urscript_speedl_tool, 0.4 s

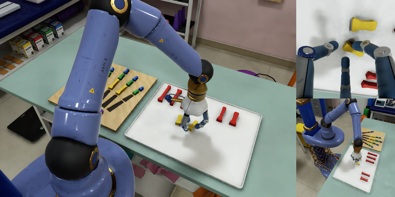R 155 701 565, 0 100 0, 69 0 72, 32, tips 0 -24 147, 20 12 147, -21 12 147. Base. Camera 741, 0 71 71, 100 1 0

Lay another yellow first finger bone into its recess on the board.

speedl(in_tool([-0.002, -0.002, 0.036, 0.00, 0.00, -0.02]), a=5)
rq_move(199)
set_thumb([0.000, 0.000, 0.000])
set_index([0.000, 0.000, 0.000])
set_middle([0.000, 0.000, 0.000])
set_base([0.000, 0.000, 0.000])
